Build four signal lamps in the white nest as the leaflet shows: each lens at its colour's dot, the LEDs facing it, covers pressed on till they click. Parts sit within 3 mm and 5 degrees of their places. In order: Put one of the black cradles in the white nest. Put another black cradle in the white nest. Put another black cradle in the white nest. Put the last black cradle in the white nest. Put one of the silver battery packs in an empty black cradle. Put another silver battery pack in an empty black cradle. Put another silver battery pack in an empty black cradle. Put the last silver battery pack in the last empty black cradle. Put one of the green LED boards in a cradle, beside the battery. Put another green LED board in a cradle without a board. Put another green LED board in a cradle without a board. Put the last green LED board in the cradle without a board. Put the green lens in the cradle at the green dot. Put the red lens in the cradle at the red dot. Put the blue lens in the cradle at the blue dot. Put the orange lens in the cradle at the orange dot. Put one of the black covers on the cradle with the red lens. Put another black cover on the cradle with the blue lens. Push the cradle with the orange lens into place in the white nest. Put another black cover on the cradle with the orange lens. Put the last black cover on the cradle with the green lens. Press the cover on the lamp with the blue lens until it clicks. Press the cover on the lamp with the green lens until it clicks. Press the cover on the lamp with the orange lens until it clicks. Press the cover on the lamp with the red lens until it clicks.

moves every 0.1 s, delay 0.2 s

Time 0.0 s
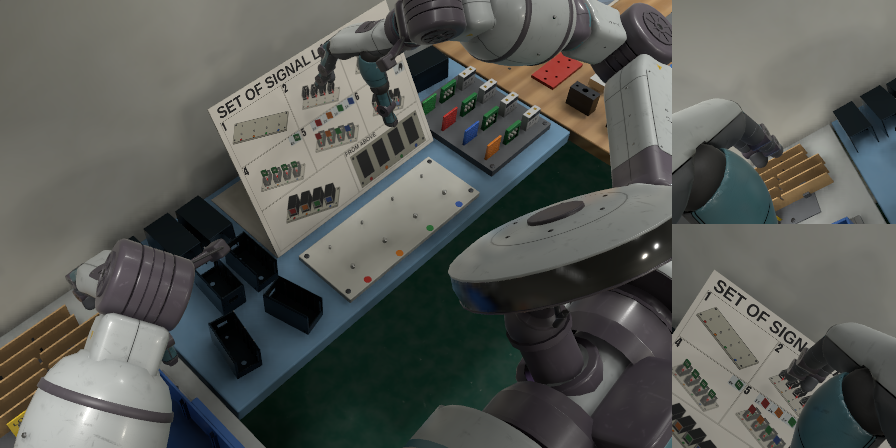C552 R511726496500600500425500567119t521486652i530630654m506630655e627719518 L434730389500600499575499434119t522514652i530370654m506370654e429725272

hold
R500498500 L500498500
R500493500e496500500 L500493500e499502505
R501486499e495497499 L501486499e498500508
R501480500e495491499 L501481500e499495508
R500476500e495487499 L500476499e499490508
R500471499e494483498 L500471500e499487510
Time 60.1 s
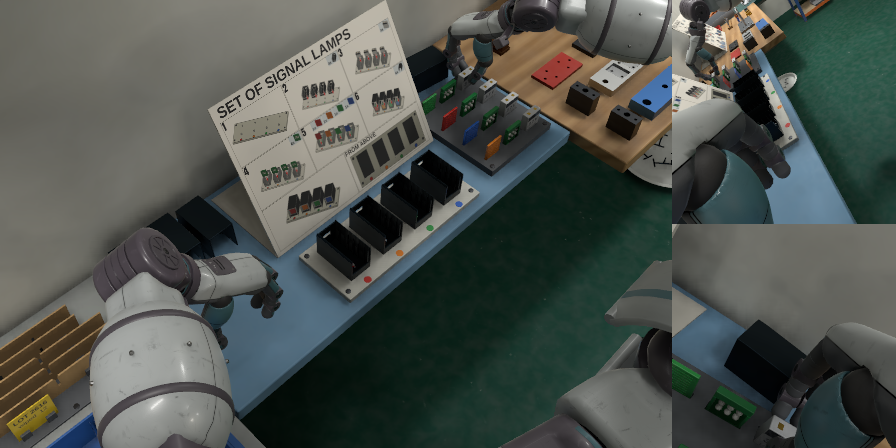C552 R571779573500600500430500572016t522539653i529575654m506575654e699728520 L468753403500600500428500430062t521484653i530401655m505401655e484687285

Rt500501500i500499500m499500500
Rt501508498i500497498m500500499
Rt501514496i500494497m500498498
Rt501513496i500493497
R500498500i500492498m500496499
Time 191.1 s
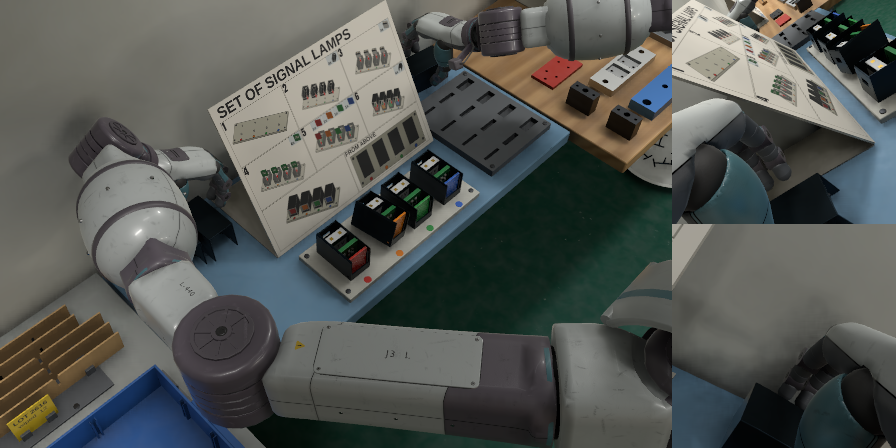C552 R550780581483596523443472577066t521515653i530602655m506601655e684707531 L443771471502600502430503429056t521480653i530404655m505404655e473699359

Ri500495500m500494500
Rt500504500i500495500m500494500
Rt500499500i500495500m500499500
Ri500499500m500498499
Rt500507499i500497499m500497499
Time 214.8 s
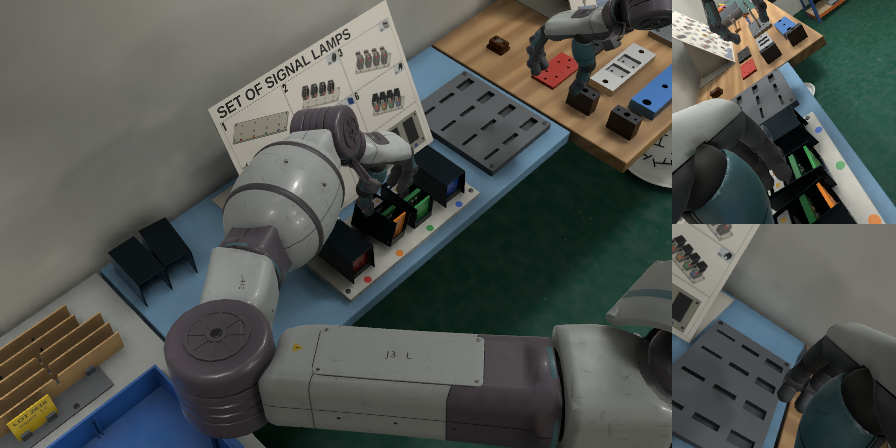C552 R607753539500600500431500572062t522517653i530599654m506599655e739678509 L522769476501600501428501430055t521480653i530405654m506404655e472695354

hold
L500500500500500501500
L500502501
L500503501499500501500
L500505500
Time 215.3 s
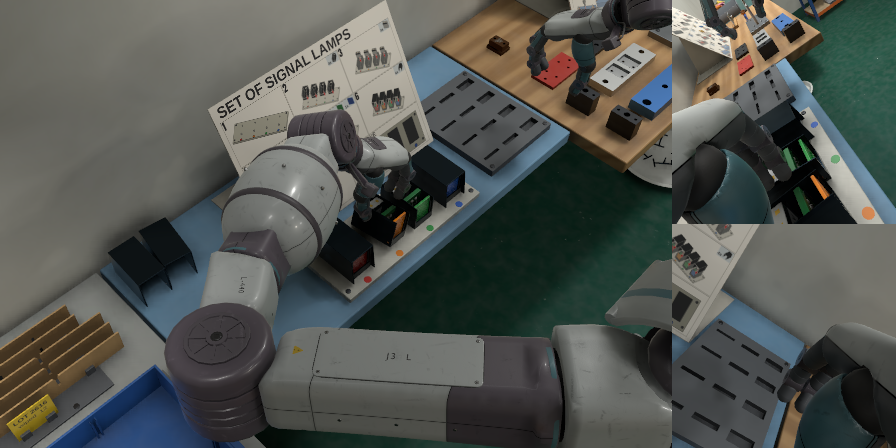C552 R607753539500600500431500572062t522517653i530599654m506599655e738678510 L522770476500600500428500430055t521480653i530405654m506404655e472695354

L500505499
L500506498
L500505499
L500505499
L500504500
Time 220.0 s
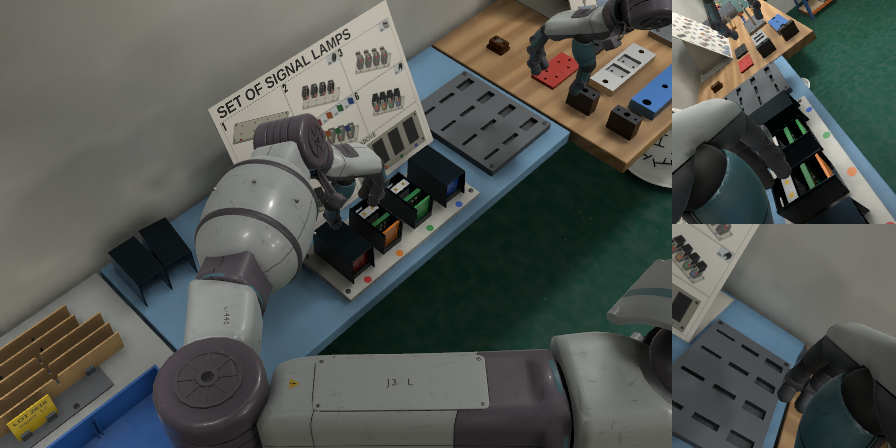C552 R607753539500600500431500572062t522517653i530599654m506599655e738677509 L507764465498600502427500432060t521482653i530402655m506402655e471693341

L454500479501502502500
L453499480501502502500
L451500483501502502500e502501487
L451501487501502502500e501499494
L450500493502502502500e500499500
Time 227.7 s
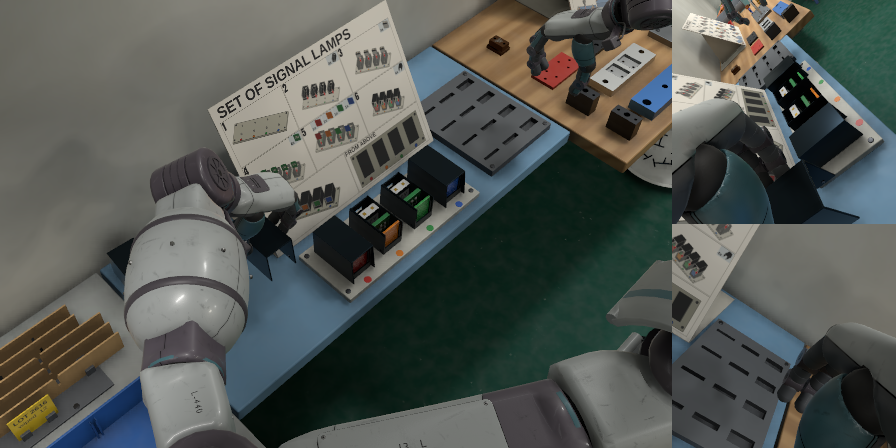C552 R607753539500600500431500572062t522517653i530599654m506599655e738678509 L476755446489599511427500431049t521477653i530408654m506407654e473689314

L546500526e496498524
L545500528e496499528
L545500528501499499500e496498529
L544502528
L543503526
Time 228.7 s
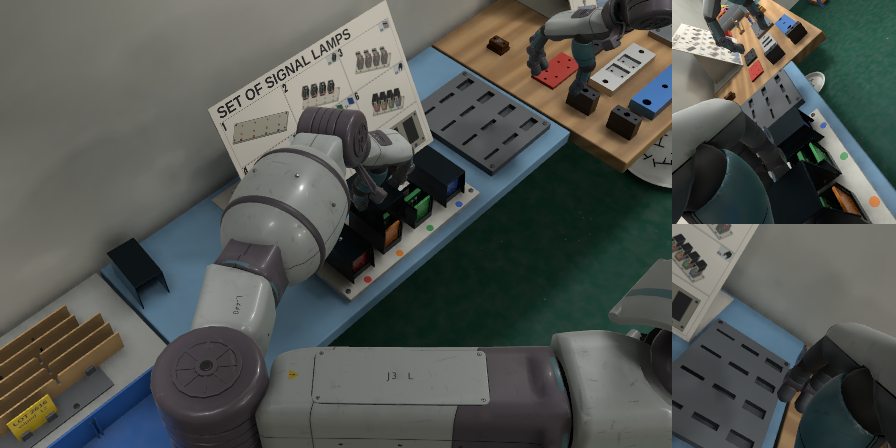C552 R607753539500600500431500572062t522517653i530599654m506599655e738678510 L520759471489599511428500430049t521477653i530408654m506407654e470690342

hold
hold
hold
L500502500501500501500
L500503499503500503500
L500504498504500503500
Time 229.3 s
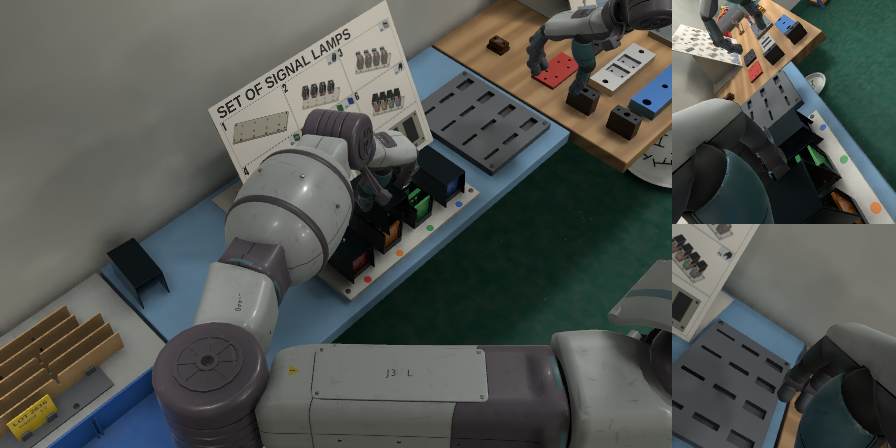C552 R607753539500600500431500572062t522517653i530599654m506599655e738678509 L521760472490599512428501430049t521477653i530408654m506407654e470690344

L500503498503500503500
L499505499502500502500
L500505500
L500506500
L500505500
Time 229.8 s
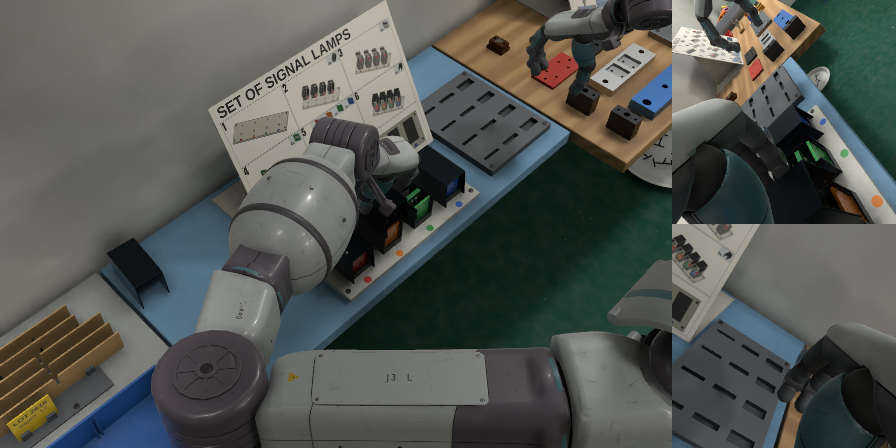C552 R607753539500600500431500572062t522517653i530599654m506599655e738678509 L521762472485597517428501431049t521477653i530408654m506407654e470692342

L500505500
L500505500
L500506500
L500506500
L500505500
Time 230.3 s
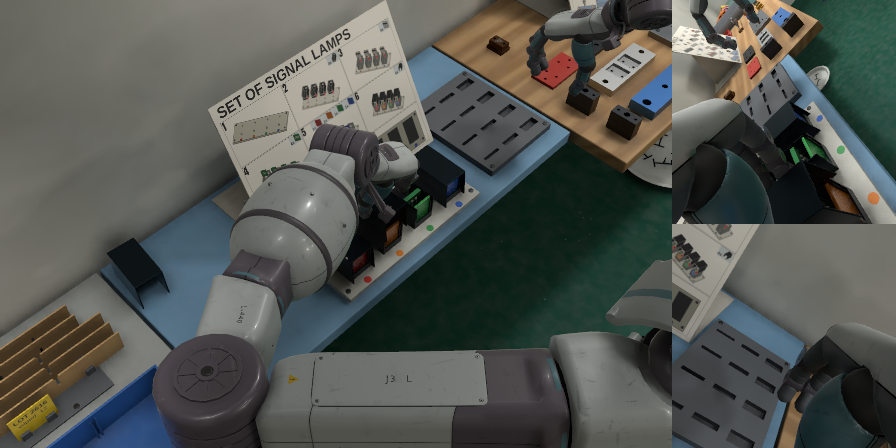C552 R607753539500600500431500572062t522517653i530599654m506599655e738678509 L521765472485597517428501431049t521477653i530408654m506407654e471693342

L500505500
L500506500
L500506500
L500505500
L500505500
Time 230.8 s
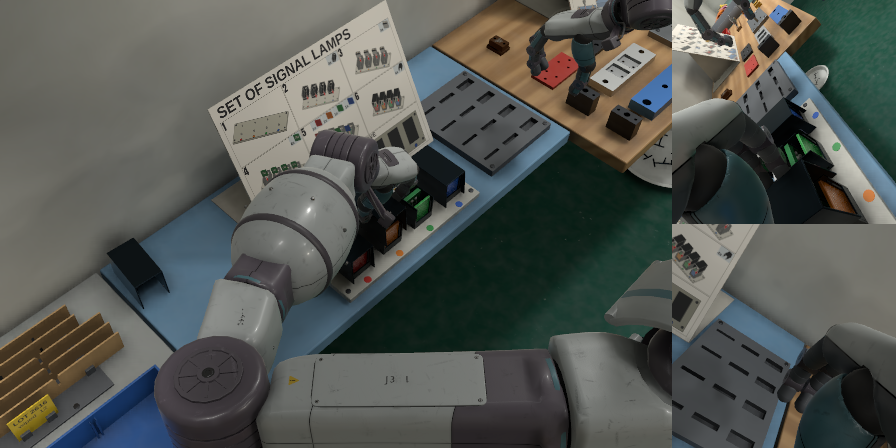C552 R607753539500600500431500572062t522517653i530599654m506599655e738678510 L521768472485597517428501431049t521477653i530408654m506407654e471694342

L500505500
L500505500e500498501
L500505500
L500505500
L500506500
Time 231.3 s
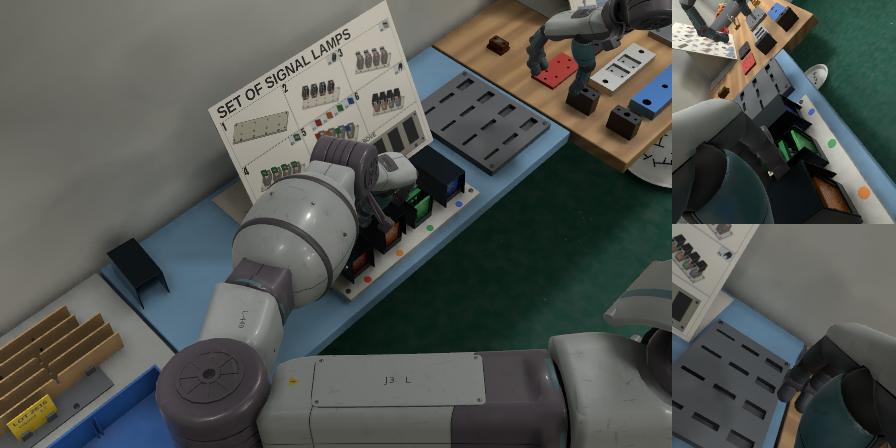C552 R607753539500600500431500572062t522517653i530599654m506599655e738678509 L521771472485597517428501431049t521477653i530408654m506407654e471695343

L500505500
L500506500
L500506500
L500505500
L500505500
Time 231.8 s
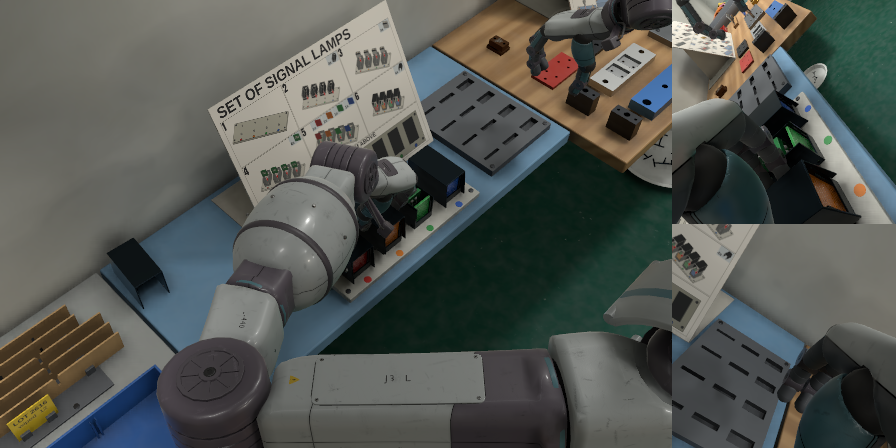C552 R607753539500600500431500572062t522517653i530599654m506599655e738678510 L521774472485597517428501431049t521477653i530408654m506407654e471697343

hold
hold
hold
Lt500491499i500506499m500503499
Lt499500500i500501500m500501500
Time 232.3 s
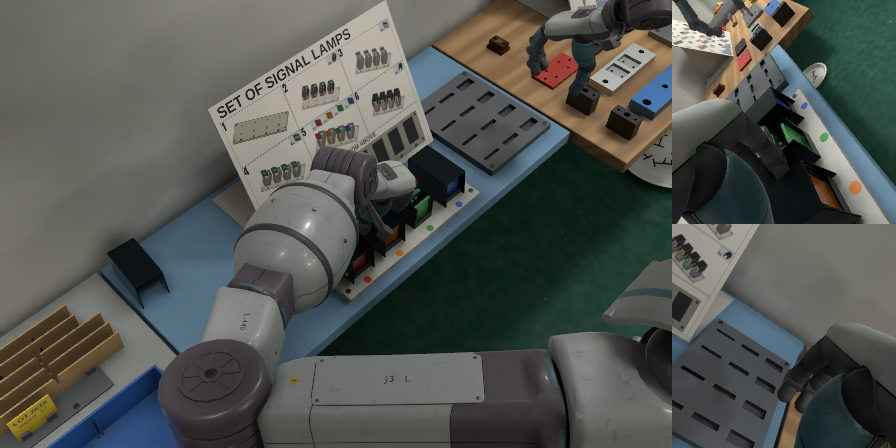C552 R607753539500600500431500572062t522517653i530599654m506599655e738678510 L521776472485597517428501431049t521477653i530408654m506407654e471698343

Lt500501500i500499500m500499500
hold
Lt501500500i500499500m500499500
Lt500501500i500499500m500499500
Lt500504500i500496500m500496500
Li500496500
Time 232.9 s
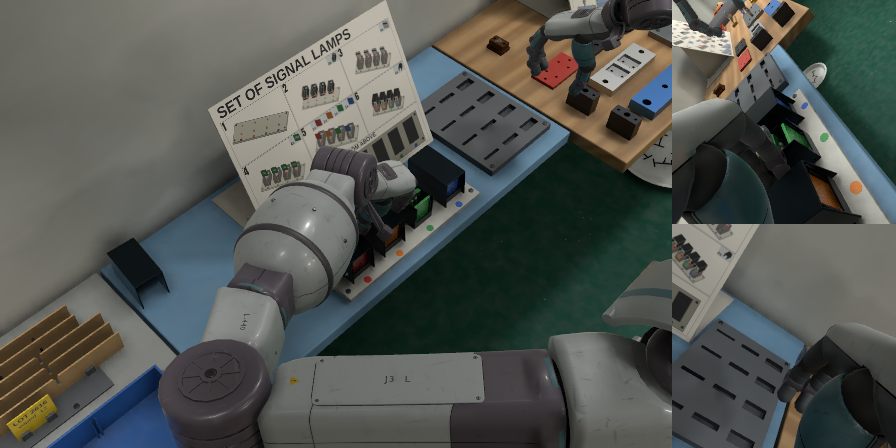C552 R607753539500600500431500572062t522517653i530599654m506599655e738678510 L521776472485597517428501431053t521479653i530406654m506405655e471698343

hold
Li500499500
L499493499t500502500i500498500m500498500
L498479499t500504500i500497500m500497500
L487471494t500503500
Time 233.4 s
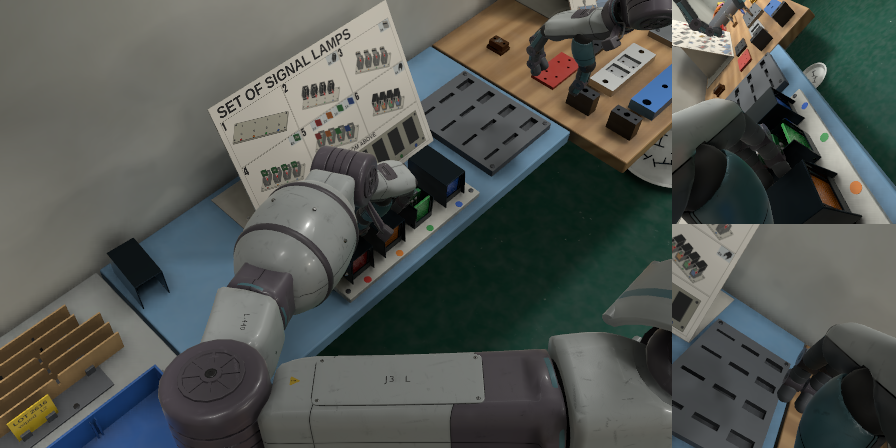C552 R607753539500600500431500572062t522517653i530599654m506599655e738678510 L521776472485597517428501431060t521482653i530402654m506402655e471697343

L471474485499500500500e499486478
L457483479499501499500e500489471
L450492477499501499500e501494468
L448498477499501499500
L449499477498501499500
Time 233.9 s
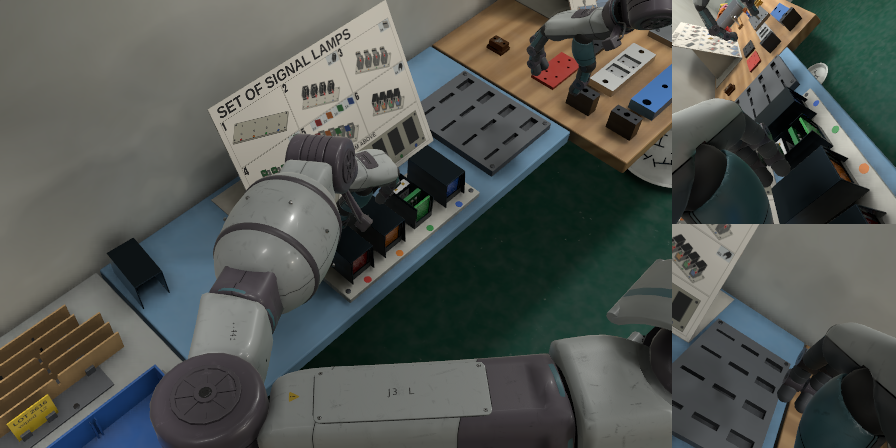C552 R607753539500600500431500572062t522517653i530599654m506599655e738678509 L510764466485597517428501431066t521485653i530399654m506399655e471692334

L449500478
L448500480499501500500e502499485
L447500482499501500500e502499489
L446500485498501500500e501500495
L445500487e500501501
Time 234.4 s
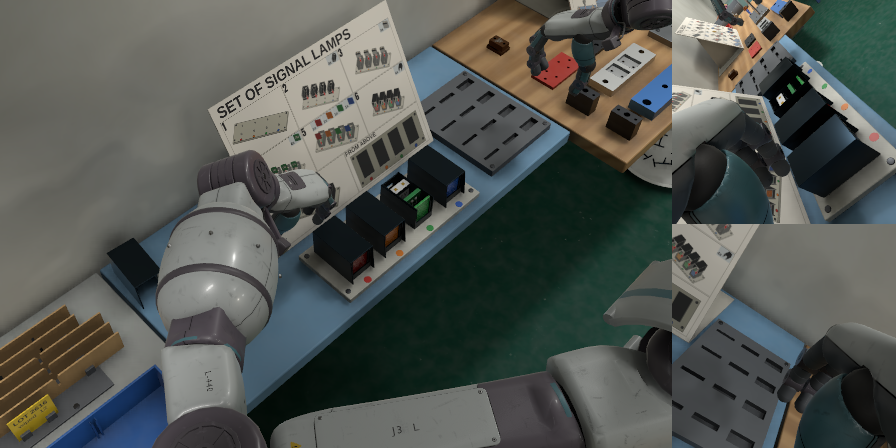C552 R607753539500600500431500572062t522517653i530599654m506599655e739678509 L479764453487598516426501433066t521485653i530399654m506399655e472693320

L445501490498501500500e499502507
L445500493499501500500e498501512
L445500495499501500500e497502519
L444500498498501500500e498502523
L444500500e497502530
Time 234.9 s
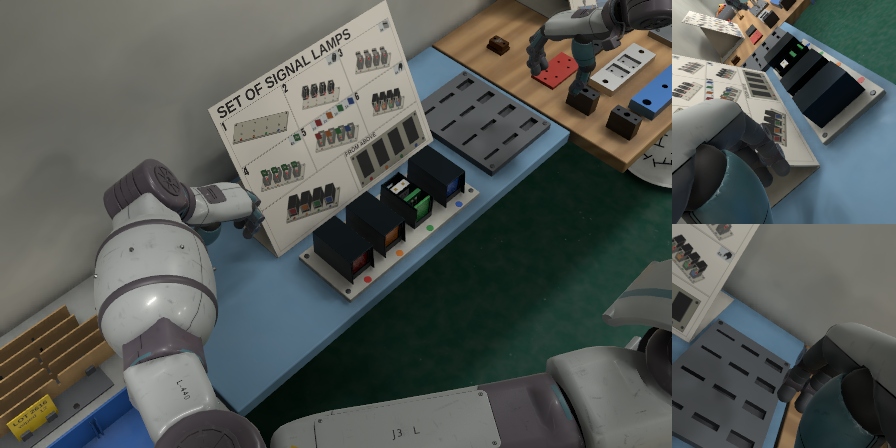C552 R607753539500600500431500572062t522517653i530599654m506599655e738678510 L450764447489598514424501434066t521485653i530399654m506399655e472694324

L446504501e497503534
L448508502499501501500e499505539
L459514501e499507537
L474519501498500501500
L487517501
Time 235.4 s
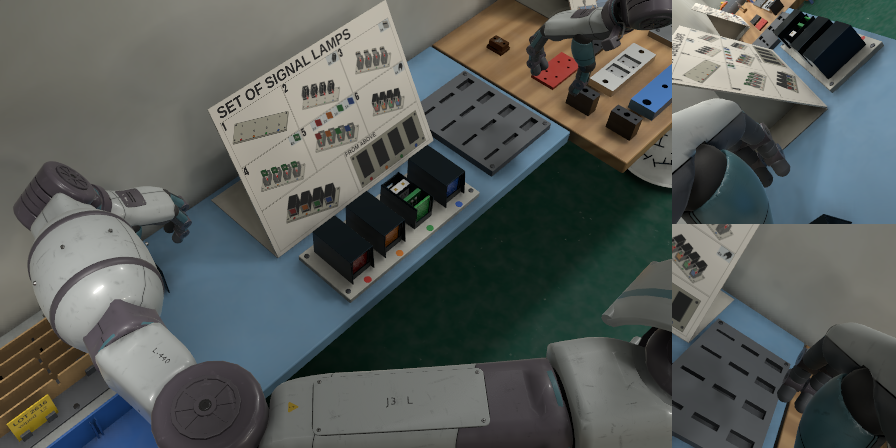C552 R607753539500600500431500572062t522517653i530599654m506599655e738678510 L424765447491599513423501436066t521485653i530399654m506399655e471696338

L496509501
hold
hold
hold
L500509501500501500500
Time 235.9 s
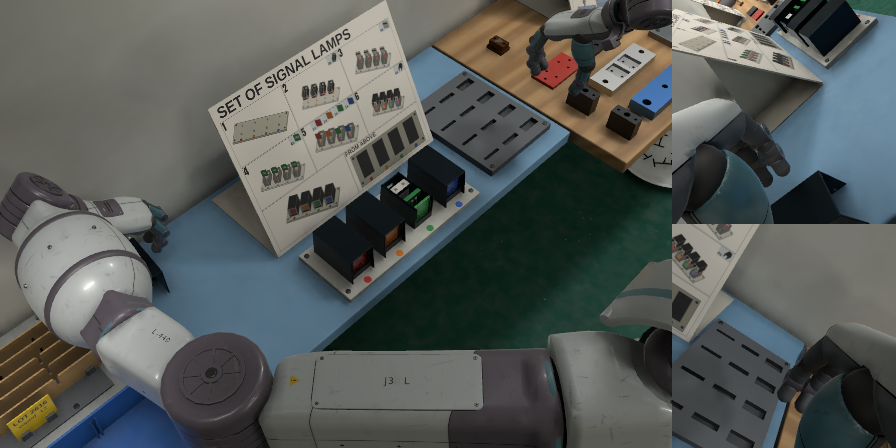C552 R607753539500600500431500572062t522517653i530599654m506599655e738678510 L417771447490599512423500436066t521485653i530399654m506399655e471699346

L500518502
L501521502
L500517501
L500510501
hold
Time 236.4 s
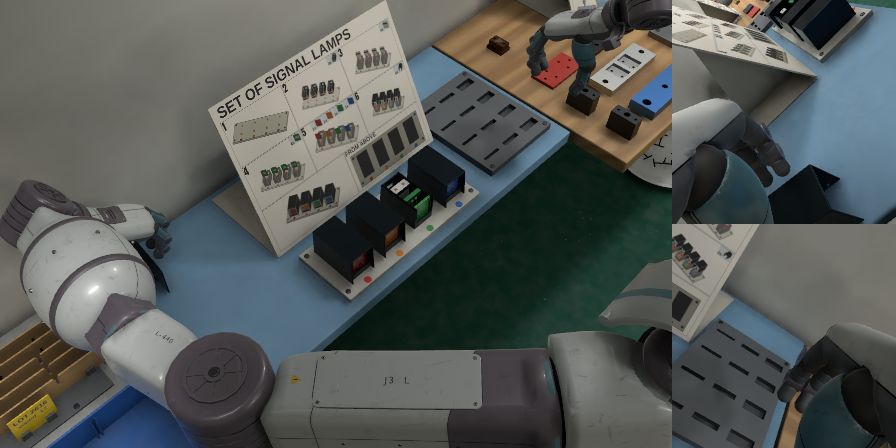C552 R607753539500600500431500572062t522517653i530599654m506599655e738678510 L417778447490599512423500437066t521485653i530399654m506399655e472703348

hold
L501501499t500497500i500502500m500502500
Lt500494500i500505500m500505500
Lm500505500
Lt500496500i500505500m500505500
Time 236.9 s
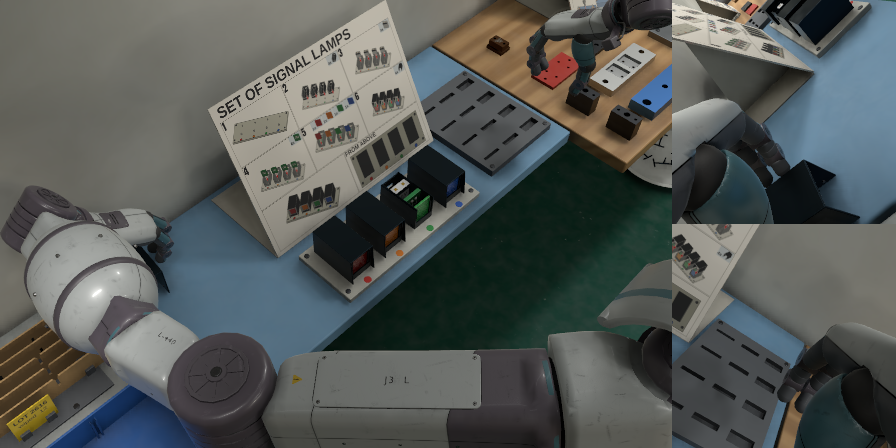C552 R607753539500600500431500572062t522517653i530599654m506599655e738678509 L417780447490599512423500437065t521485653i530399654m506399655e472703349

Lt500496500i500504500m500505500
Li500504500m500505500
Lt500501500i500504500m500501500
Lt500498500i500501500m500501500
L499500500t501490499i500504500m500503499
